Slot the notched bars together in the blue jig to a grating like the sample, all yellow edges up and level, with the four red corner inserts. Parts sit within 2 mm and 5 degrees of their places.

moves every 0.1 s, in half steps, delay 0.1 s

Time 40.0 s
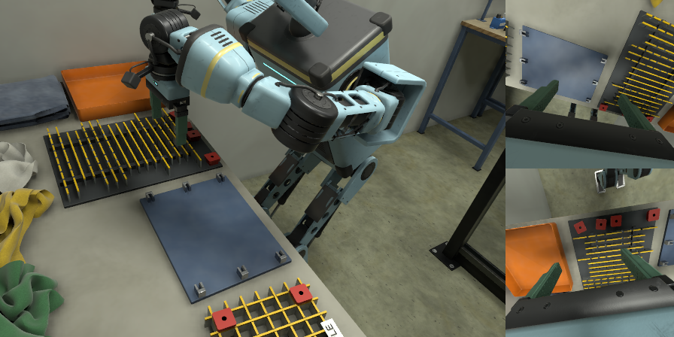C538 R449625534501600500558500418110e464559609 L466620436500600500443500582110e533588405

hold
B500502503
B500506512
B500513524
B501519536
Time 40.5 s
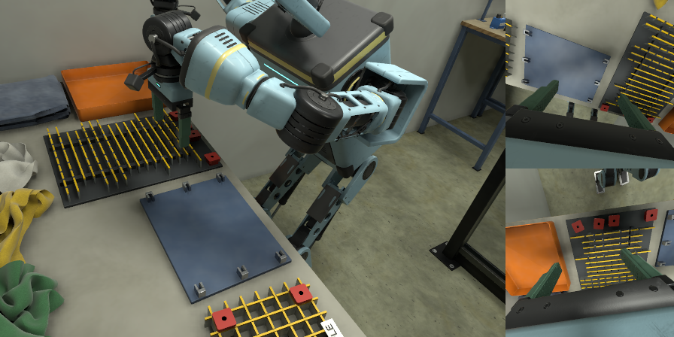C538 R450625528501600500561500421110e463559603 L470620431500600500440500580110e539588402

B501524546
B500529554
B500532559
B500534563
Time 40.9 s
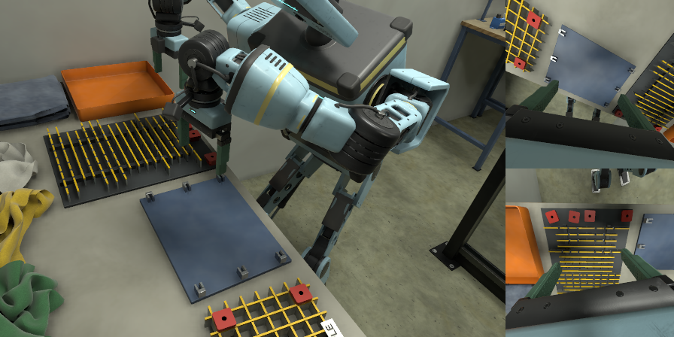C538 R459625499501600500572500431110e459559576 L494620406500600500428500569110e566588389

B500535565
B500534565
B500531560
B500529554
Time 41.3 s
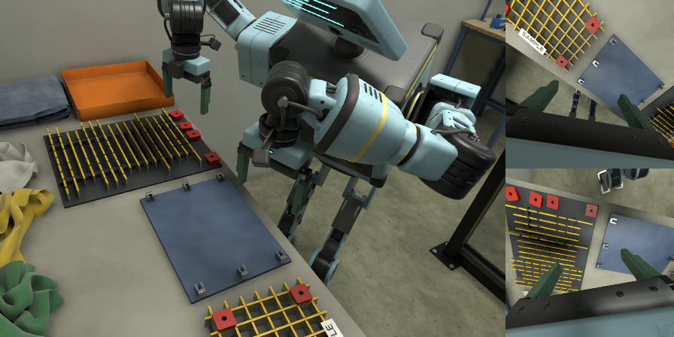C538 R475625466500600501585500447110e460559541 L528620382499600500416499554110e602588379

B500525546
B500520538
B500514527
B500507514
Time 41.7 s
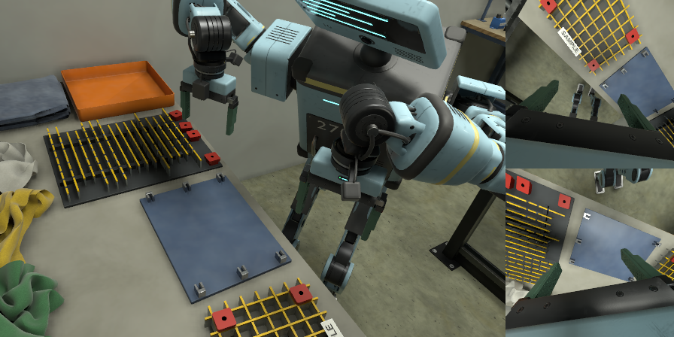C538 R489625449500600501590500457110e464559521 L551620371499600500410499544110e624588377

hold
hold
hold
hold
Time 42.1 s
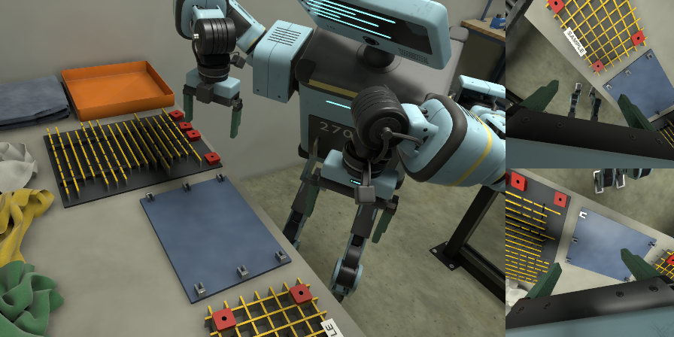C538 R489625448500600500590500457110e465559520 L551620371500600500410500543110e625588377

hold
hold
hold
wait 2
R496498500
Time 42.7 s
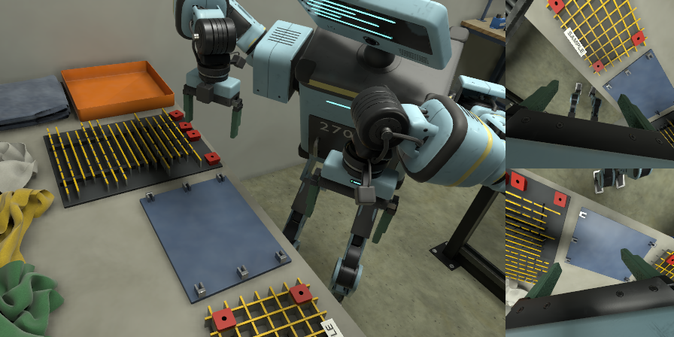C538 R489625448500600500591500458110e465559520 L551620371500600500410500543110e625588377

R489496502499500502500
R481496504e501500513
R477494504497500503500e504498517
R473492505497498503500e505498521
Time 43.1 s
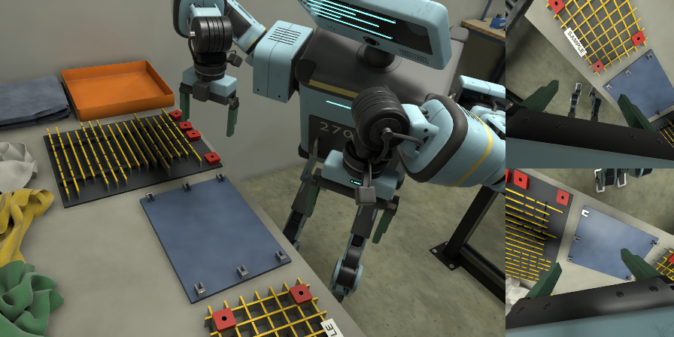C538 R485624449499600499591501458110e465559523 L551620371500600500410500543110e625588377

R467490509497498503500e503502525
R462490511496498505500e503506527
R456488513496498505500e504506529
R453488516496498505500e505508532
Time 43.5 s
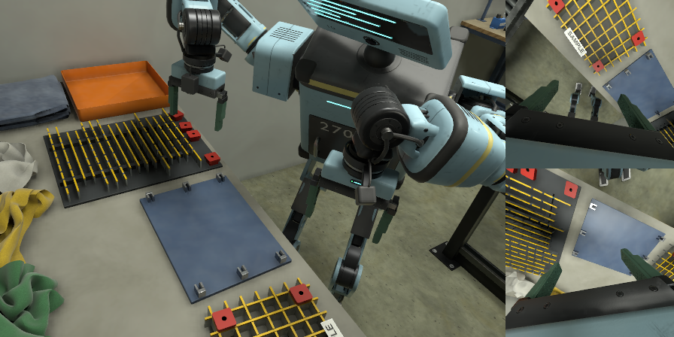C538 R477622451496600496591502459110e466560529 L551620371500600500410500543110e625588377

R450488519496498505500e504510536
R447490522496498505500e505512536
R443490525495498507500e505514538
R442492529496496505500e504518540
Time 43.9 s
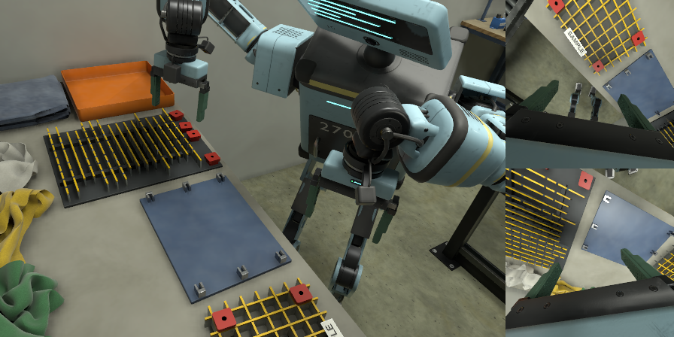C538 R465619456493599493592504461110e466563537 L551620371500600500410500543110e625588377

R441494531496496505500e504520540
R442498536496496505500e504526540
R443500538499494504500e505526538
R444504541499492504500e502530535
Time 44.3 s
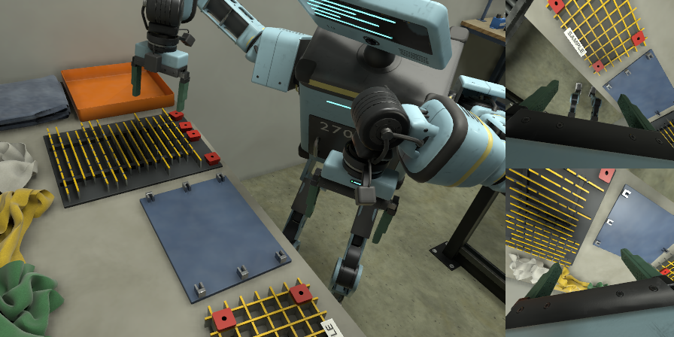C538 R453619463491599489593505464110e467569546 L551620371500600500410500543110e625588377

R444508541499492504500
R446514540499490502500
R451520539500488500500e499540530
R453522540500488500500e496546526
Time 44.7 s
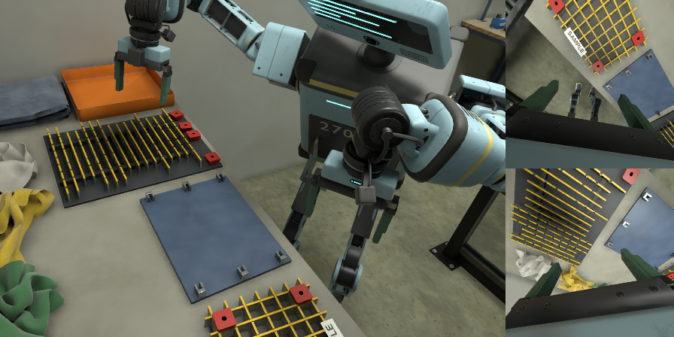C538 R441622472491599487596505472110e467577553 L551620371500600500410500543110e625588377

R456526537500486500500e496546522
R462530533500484500500e495544518
R465534530503484499500e493544512
R467536526503482499500e493542508
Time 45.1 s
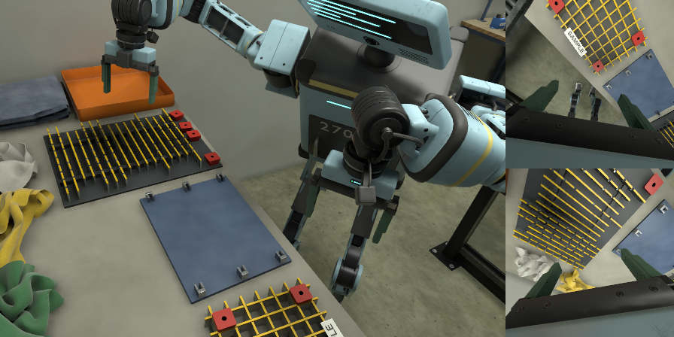C538 R432628480493599486599504483110e466587557 L551620371500600500410500543110e625588377

R471536521503482499500e490544503
R474538518503480499500e491542501
R477538515504478500500e491536496
R479536511504478500500e489536494
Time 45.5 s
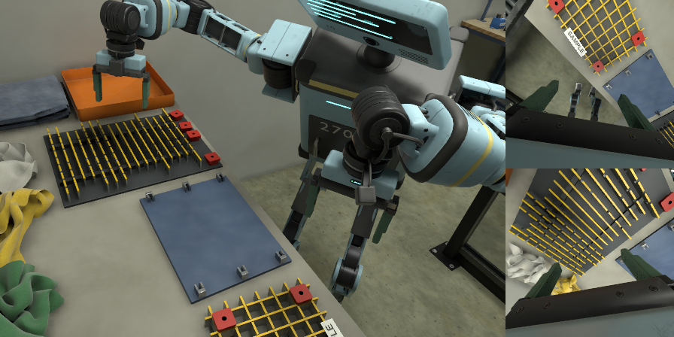C538 R426636484497599487600503499110e464596558 L551620371500600500410500543110e625588377

R481534506504478500500e488534491
R481534504504478500500e489530489
R484532503504478500500e491526490
R487528501504478500500e490524488
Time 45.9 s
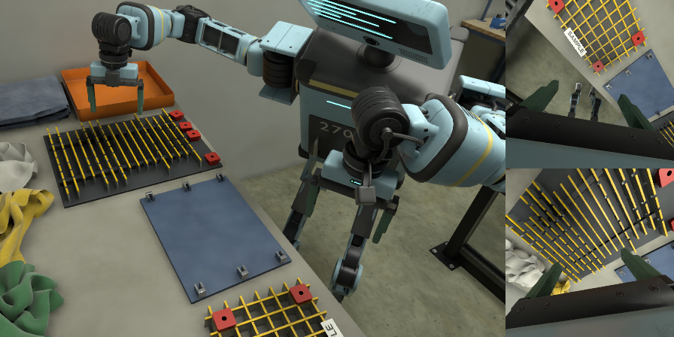C538 R422644485499599490599502516110e462603556 L551620371500600500410500543110e625588377

R487524499506480500500e489520485
R488522498506480500500e489518485
R489520496504480500500e489516485
R488518498504482501500e492512488
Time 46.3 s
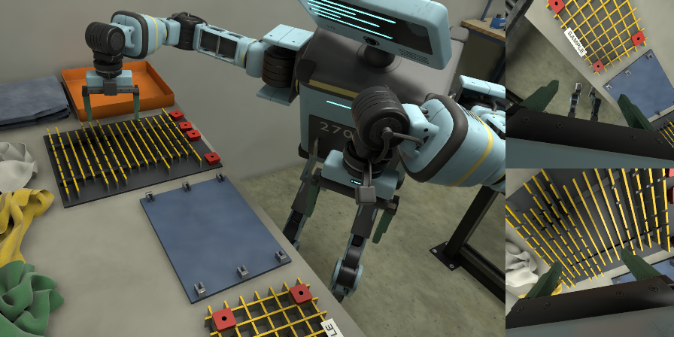C538 R420649484501600494595501532110e460607552 L551620371500600500410500543110e625588377

R490514498506484502500e492508488
R492512499506484502500e492506488
R493510497504486501500e493506491
R493508497504488501500e493506489
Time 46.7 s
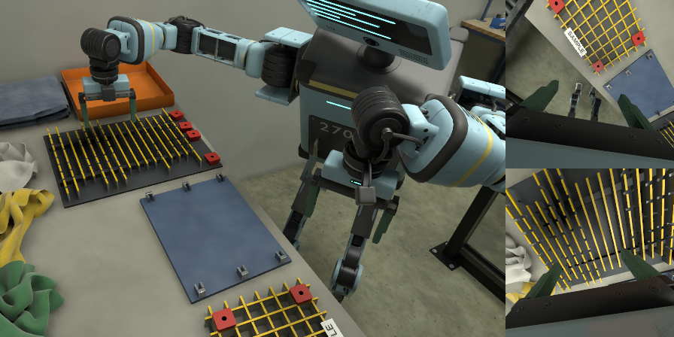C538 R418651484500600497590501543110e458608550 L551620371500600500410500543110e625588377

R493506497504490500500e495506490 Le501502498
R494504498502492501500
R496502499502494501500
R499504502502496501500
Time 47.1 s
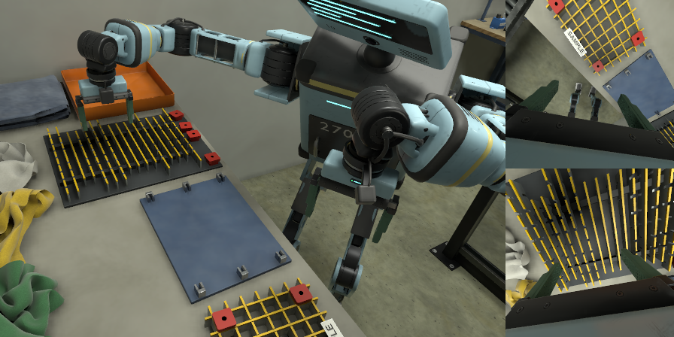C538 R416652484500600500587500549110e458609548 L551620371500600500410500543110e625589377

R498500499500498500500
hold
hold
hold
R503514497502500501460
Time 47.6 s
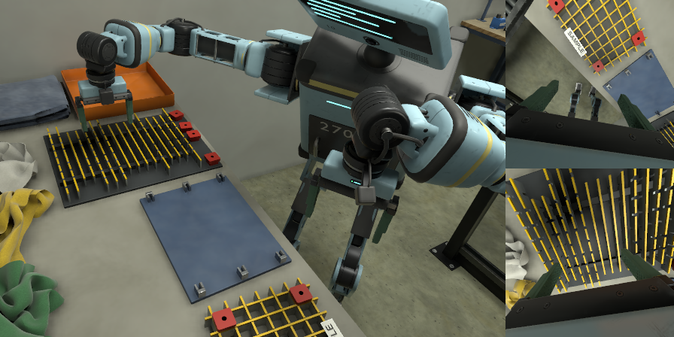C538 R416652484500600500587500550110e457609548 L551620371500600500410500543110e625589377

R505530493502500501460
R502552494502498501460
R501566498501498503460
R500560500501500503460
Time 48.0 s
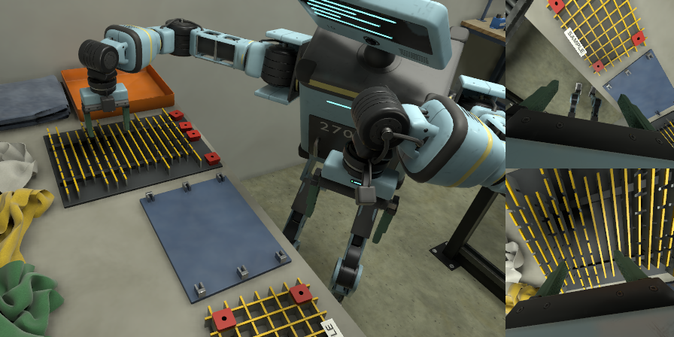C538 R417661483500600501586500550071e457609548 L551620371500600500410500543110e625588377

R500540500500500500460
R500520500500500500464
hold
R500500500
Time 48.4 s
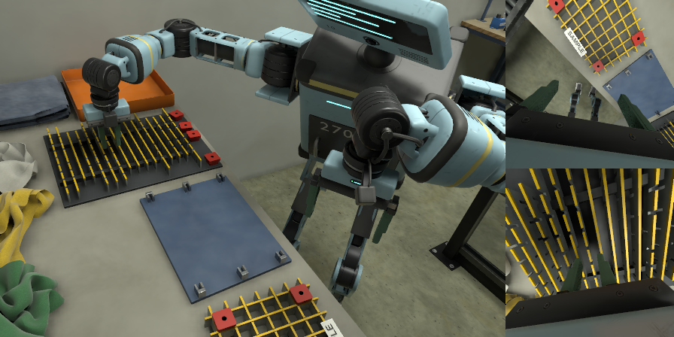C538 R417668483499600502586500550015e457609548 L551620371500600500410500543110e625588377

hold
R500502500
R500516500
R500530500498500499500
R500532500
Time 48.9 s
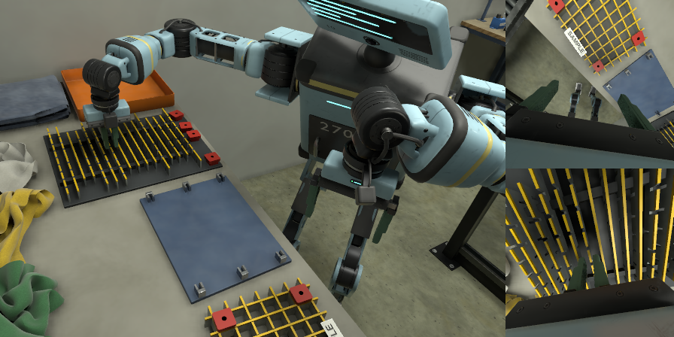C538 R417670483499600502586500550014e457609548 L551620371500600500410500543110e625588377

R500526500
R501514498
R500506500
R500502500
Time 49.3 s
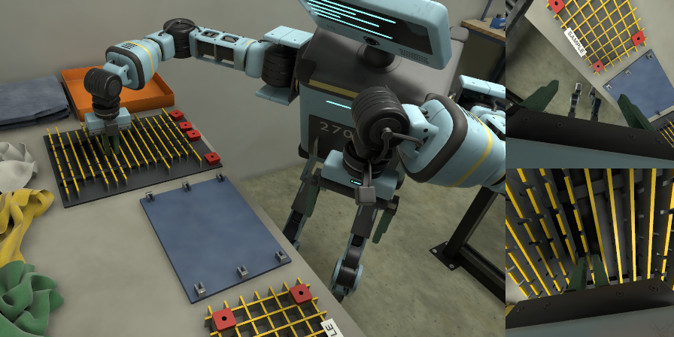C538 R417675482499600501586500550014e457609548 L551620371500600500410500543110e625588377

hold
R500500500500500500486
hold
hold
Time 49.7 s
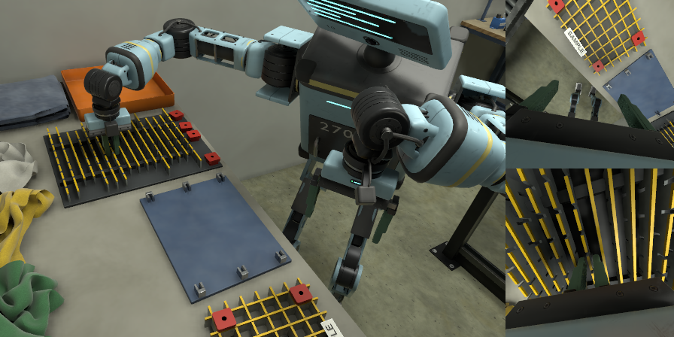C538 R417676483499600501586500550004e457609548 L551620371500600500410500543110e625588377

hold
R500496500
R500476500
R501450496
R513432483e498502493
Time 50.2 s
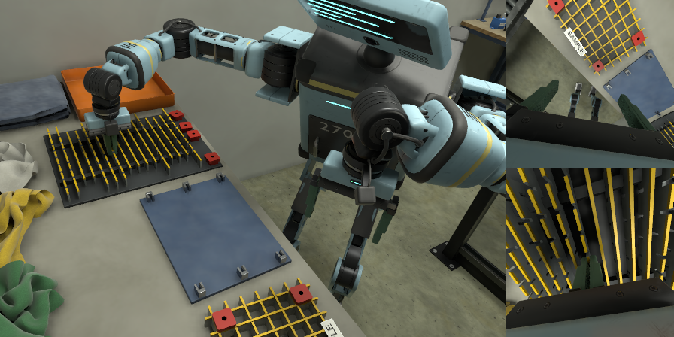C538 R417672483499600501586500550004e457609548 L551620371500600500410500543110e625589377

R526426465
R541444443
R553470424
R559488418
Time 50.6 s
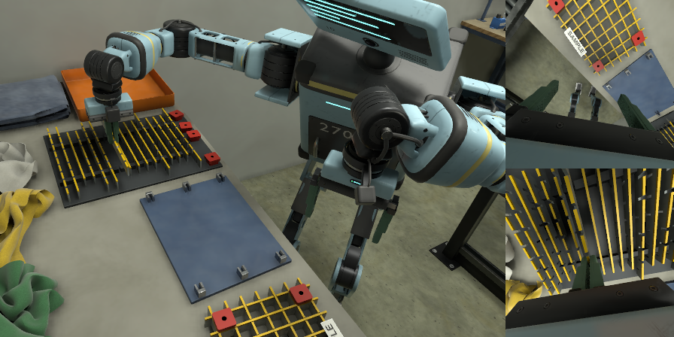C538 R423660473499600501587501550004e455608542 L551620371500600500410500543110e625589377

R562494416
R562498416e479486436
R560498416e483480432 Le501496503
R559498418
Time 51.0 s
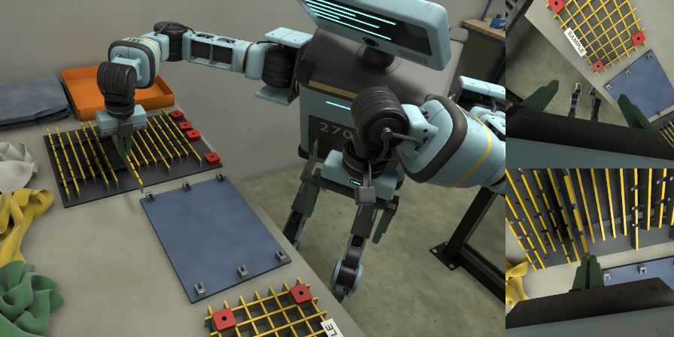C538 R437659455499600501587500550004e450605529 L551620371500600500410500543110e625588377

R559498418
R561498418
R562498416
R560498416e500486410
